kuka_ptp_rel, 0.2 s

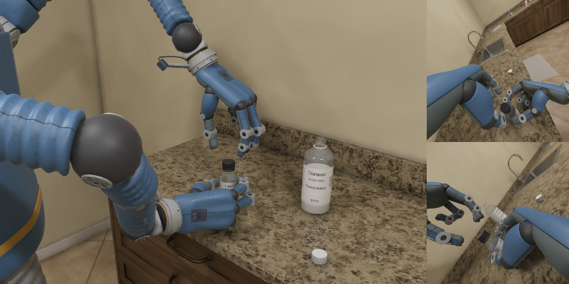R joints 80 4 43 92 -30 70 42, 667 208 85, 32 94 -14, 95 -32 0, 44, tips 27 38 198, 42 108 200, 10 108 199, -19 69 90. L joints 137 27 20 114 69 10 -114, 668 218 209, 0 1 -100, -87 50 0, 66, tips 27 -29 198, 42 -121 200, 11 -121 199, -18 -65 106. Torso joints 429. Camera 629 -887 649, 0 93 -37, 100 0 -2

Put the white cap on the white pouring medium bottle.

R: PTP_REL {A1 0.00, A2 0.06, A3 -0.01, A4 0.04, A5 -0.08, A6 0.00, A7 0.07}
R: GRIP(29.3)
L: PTP_REL {A1 -0.13, A2 -0.02, A3 0.21, A4 -0.08, A5 0.14, A6 0.22, A7 0.20}
L: GRIP(65.6)
